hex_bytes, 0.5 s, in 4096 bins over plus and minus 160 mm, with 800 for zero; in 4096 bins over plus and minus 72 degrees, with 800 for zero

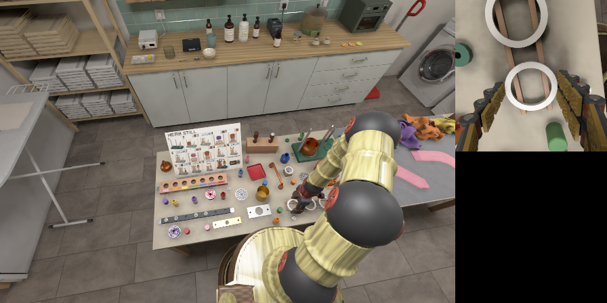R 374 1066 325, 0 100 -1, -7 -1 -100, 70. Base. Camera 1895, 0 84 54, 100 0 0

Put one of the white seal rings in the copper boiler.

8B96794FF8048048328D6800800800
